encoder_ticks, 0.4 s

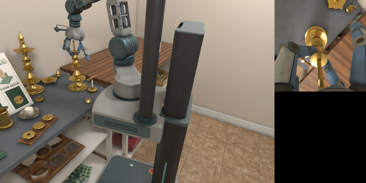R joints 59 -44 5 115 0 53 89, 489 -234 191, 11 -3 -99, -25 -97 1, 17, tips 0 -25 156, 97 0 156, 0 12 157, -100 0 156. Torso joints 594. Base. Camera -184 729 579, 24 -84 -49, -95 -30 6
2716,1547,2108,3355,2053,2655,3063,17,0,-25,156,97,0,156,0,12,157,-100,0,156,594,0,0,2048

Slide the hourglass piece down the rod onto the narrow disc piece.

2716,1547,2108,3355,2053,2655,3064,64,0,-44,157,112,0,147,0,40,157,-113,0,147,594,0,0,2048
